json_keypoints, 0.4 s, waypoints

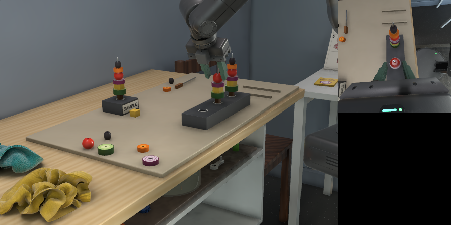R 456 156 136, 17 -47 -87, -94 -34 0, 41. Base. Camera -524 1080 461, 75 -58 -31, -62 -79 -3
{"arm": {"points": [436.0, 212.4, 239.5, 485.2, 166.2, 135.7, 427.7, 145.3, 135.7]}, "base": [0.0, 0.0, 0.000]}

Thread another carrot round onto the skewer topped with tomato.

{"arm": {"points": [487.6, 243.2, 261.1, 538.3, 197.7, 157.2, 478.0, 175.7, 157.2]}, "base": [-0.1, 0.2, 0.000]}
